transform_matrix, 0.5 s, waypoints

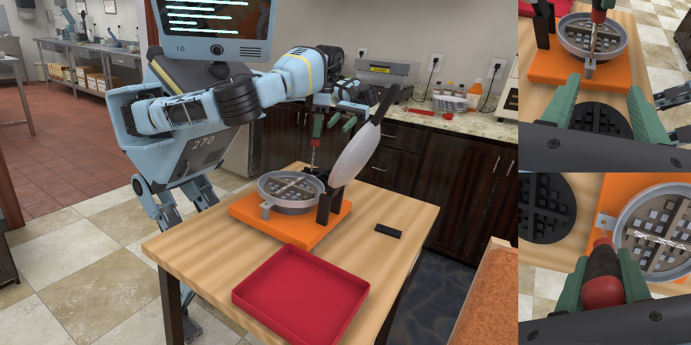R 463 85 235, -2 0 -100, 48 -88 0, 29. L 456 261 213, -8 -92 -39, -100 9 -1, 50. Base. Camera 877 -756 520, -54 73 -42, 79 61 5
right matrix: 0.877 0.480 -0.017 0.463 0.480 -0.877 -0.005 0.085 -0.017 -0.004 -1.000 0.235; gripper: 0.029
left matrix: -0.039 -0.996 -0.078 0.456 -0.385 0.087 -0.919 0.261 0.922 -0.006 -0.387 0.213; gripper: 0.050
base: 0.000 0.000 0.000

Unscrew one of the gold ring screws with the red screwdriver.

right matrix: 0.784 0.621 -0.010 0.464 0.621 -0.784 -0.012 0.085 -0.015 0.003 -1.000 0.247; gripper: 0.000
left matrix: -0.039 -0.996 -0.079 0.456 -0.385 0.088 -0.919 0.261 0.922 -0.006 -0.387 0.213
